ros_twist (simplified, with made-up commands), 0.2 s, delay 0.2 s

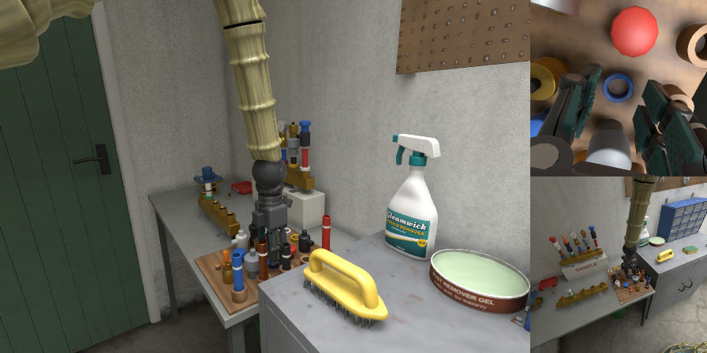R 648 -370 42, 0 -1 -100, -68 -73 1, 46. Camera 16 -543 449, 92 27 -28, 27 -96 -4

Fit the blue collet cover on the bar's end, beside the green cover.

twist: {linear: {x: 0.006, y: 0.004, z: 0.001}, angular: {x: 0.00, y: 0.00, z: 0.00}}
gripper: {position: 0.046}
